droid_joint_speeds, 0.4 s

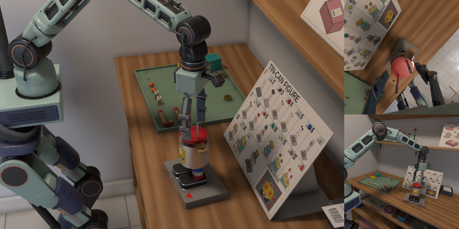R joints 25 40 -26 74 16 70 -14, 472 -383 207, -1 -1 -100, -60 -80 1, 88. Torso joints 344. Base. Camera 222 -1551 1012, 14 83 -54, 98 -18 -4

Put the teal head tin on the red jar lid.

[-0.57, -0.39, -0.15, 0.53, -0.38, -0.12, 0.45, 0.40, 0.000, 0.000, 0.000, 0.000]
